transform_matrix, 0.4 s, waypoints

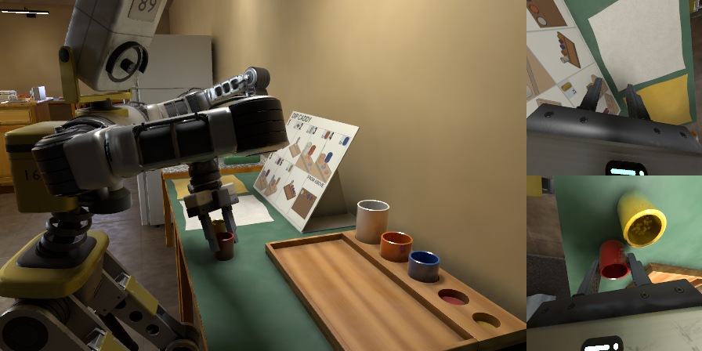R 285 -67 37, 24 -28 -93, 76 65 0, 45. L 387 269 172, -4 -10 -99, -90 43 0, 41. Base. Camera 283 -836 399, 11 96 -27, 99 -12 0
right matrix: -0.608 0.756 0.242 0.285 0.701 0.655 -0.283 -0.067 -0.373 -0.003 -0.928 0.037; gripper: 0.045
left matrix: -0.429 -0.902 -0.041 0.387 -0.897 0.431 -0.096 0.269 0.104 -0.005 -0.995 0.172; gripper: 0.041
base: 0.000 0.000 0.000

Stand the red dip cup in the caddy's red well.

right matrix: -0.626 0.738 0.251 0.318 0.685 0.674 -0.275 -0.088 -0.373 0.000 -0.928 0.078; gripper: 0.035
